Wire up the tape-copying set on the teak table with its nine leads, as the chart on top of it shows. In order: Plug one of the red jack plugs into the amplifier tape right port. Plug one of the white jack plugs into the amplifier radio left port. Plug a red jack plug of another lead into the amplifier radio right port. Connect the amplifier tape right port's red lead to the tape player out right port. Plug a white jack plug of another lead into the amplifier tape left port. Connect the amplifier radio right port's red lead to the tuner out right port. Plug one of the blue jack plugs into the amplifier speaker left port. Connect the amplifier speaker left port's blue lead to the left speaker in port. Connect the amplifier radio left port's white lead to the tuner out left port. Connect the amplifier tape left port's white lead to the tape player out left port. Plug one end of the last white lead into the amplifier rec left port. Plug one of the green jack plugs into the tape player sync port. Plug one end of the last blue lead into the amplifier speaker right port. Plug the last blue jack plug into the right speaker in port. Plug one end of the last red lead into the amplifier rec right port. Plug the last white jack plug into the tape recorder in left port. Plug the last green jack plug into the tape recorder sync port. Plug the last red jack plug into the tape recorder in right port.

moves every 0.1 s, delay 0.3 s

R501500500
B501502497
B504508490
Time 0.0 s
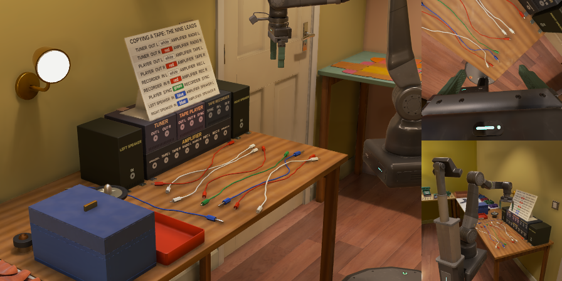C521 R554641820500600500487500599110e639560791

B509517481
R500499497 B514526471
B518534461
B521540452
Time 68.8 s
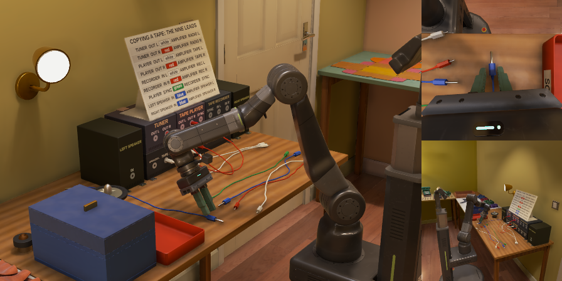C521 R495727699543586473447500415023e551629712

hold
R501499500500500501477
hold
hold
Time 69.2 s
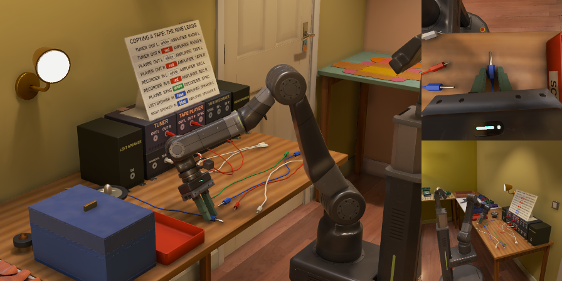C521 R496730698542586472445500416023e550629712

hold
R501498501
R501489500500502500500
R503477499500505500500
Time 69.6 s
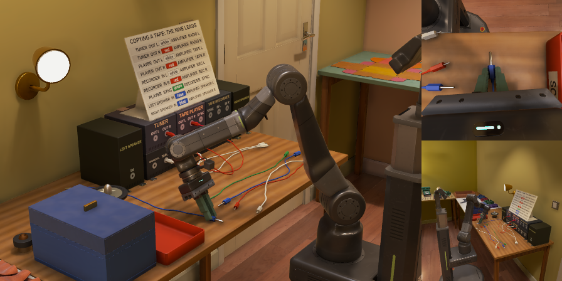C521 R496730698542587472445500416014e551629712

R506463497500511500500
R509454495500516500500
R511451495500518500500
R513453496500518500500
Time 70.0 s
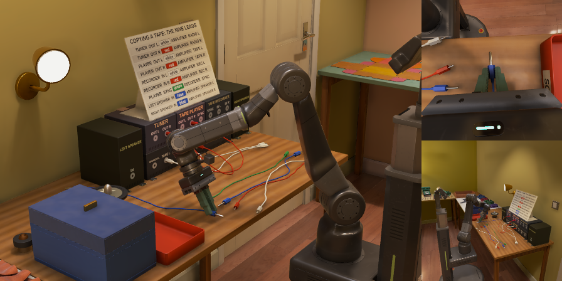C521 R497724698540587470441500419013e553628712

R514456498500519499500
R515457500500519499500
R516459502500519500500
R517460504500519500500
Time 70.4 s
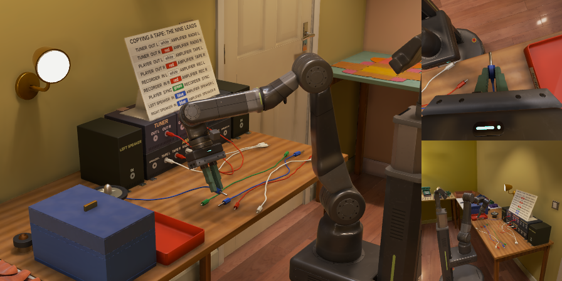C521 R501704696531587461422500438013e569622715

R517462507500519500500
R516464509500519500500
R516466511500519500500
R515467513500519500500
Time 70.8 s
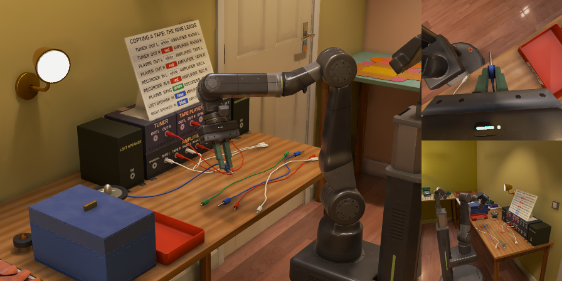C521 R508686697519587454407500463013e586619718

R514469515500519500500
R513471517500519500500
R511474519500519500500
R510477521501519500500
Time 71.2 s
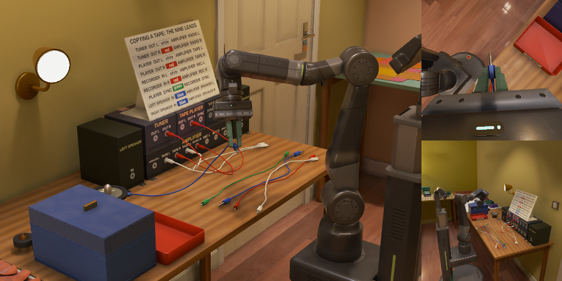C521 R514672702505587451400500490013e602618719

R507480522501519500500
R505483523500519500500
R502487524500519500500
R499490525501519500500
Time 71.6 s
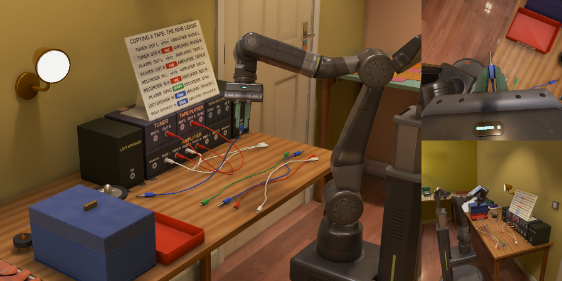C521 R519661710491587452402500519013e614619718

R496495525501519499500
R494498524500519499500
R491502523500519500500
R488505523501519500500
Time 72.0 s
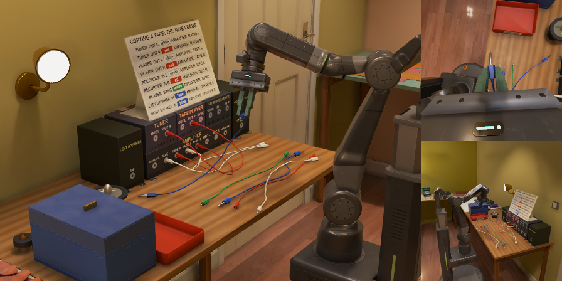C521 R519656720478587457411500546013e619620715

R485509522501519500500
R482511521500519500500
R480515520500520500500
R479518519500520500500
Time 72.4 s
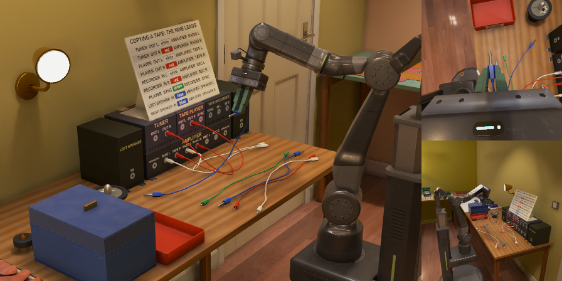C521 R515657730467588465427500569013e619620713

R478519518501519500500
R476521517501519500500
R474524516500519501500
R474526515500519501500
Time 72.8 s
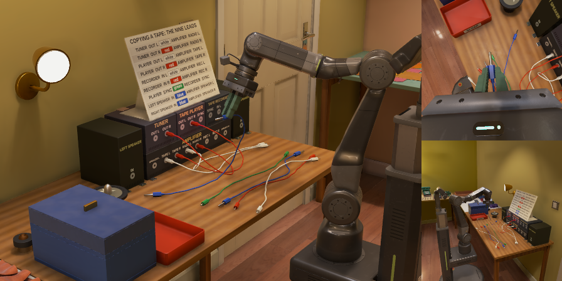C521 R507664739459588475450501587013e616620714

R474528515500519500500
R473528515500519500500
R472530515500520501500
R473531515501520501500
